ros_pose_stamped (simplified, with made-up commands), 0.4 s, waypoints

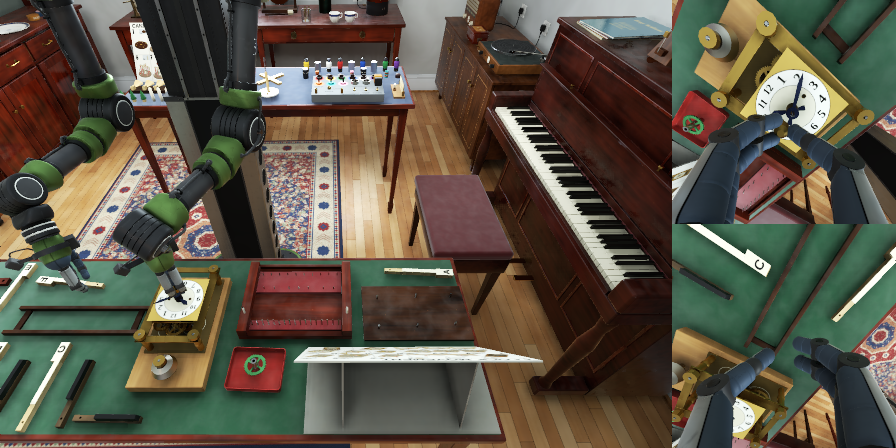R 475 -212 962, 0 0 -100, -81 -59 0, 20, tips 0 -19 146, 12 18 147, -12 18 147. L 489 18 963, 4 2 -100, -83 -55 -4, 5, tips 0 12 144, 12 -10 147, -12 -11 146. Base. Camera 980 401 1655, -71 0 -71, 1 100 -1
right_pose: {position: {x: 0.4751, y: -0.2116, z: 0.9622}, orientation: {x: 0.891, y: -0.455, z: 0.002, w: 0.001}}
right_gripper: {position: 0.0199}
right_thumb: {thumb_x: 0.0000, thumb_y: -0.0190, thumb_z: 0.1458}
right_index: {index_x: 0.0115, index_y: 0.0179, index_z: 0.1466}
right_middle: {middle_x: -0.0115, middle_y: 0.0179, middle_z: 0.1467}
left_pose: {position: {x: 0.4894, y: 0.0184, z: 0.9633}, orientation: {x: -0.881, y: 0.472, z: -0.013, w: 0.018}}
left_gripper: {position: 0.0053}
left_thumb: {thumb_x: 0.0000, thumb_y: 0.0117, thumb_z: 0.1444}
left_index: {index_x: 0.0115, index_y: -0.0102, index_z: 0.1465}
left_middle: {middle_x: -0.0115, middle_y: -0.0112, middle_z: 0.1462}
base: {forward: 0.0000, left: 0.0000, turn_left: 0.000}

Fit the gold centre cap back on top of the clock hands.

right_pose: {position: {x: 0.4754, y: -0.2110, z: 0.9618}, orientation: {x: 0.891, y: -0.455, z: 0.002, w: 0.001}}
right_gripper: {position: 0.0200}
right_thumb: {thumb_x: 0.0000, thumb_y: -0.0188, thumb_z: 0.1458}
right_index: {index_x: 0.0115, index_y: 0.0181, index_z: 0.1466}
right_middle: {middle_x: -0.0115, middle_y: 0.0178, middle_z: 0.1466}
left_pose: {position: {x: 0.4824, y: 0.0070, z: 0.9510}, orientation: {x: -0.865, y: 0.502, z: -0.013, w: 0.017}}
left_gripper: {position: 0.0000}
left_thumb: {thumb_x: 0.0000, thumb_y: 0.0050, thumb_z: 0.1424}
left_index: {index_x: 0.0115, index_y: -0.0043, index_z: 0.1443}
left_middle: {middle_x: -0.0115, middle_y: -0.0052, middle_z: 0.1432}
base: {forward: 0.0000, left: 0.0001, turn_left: 0.000}
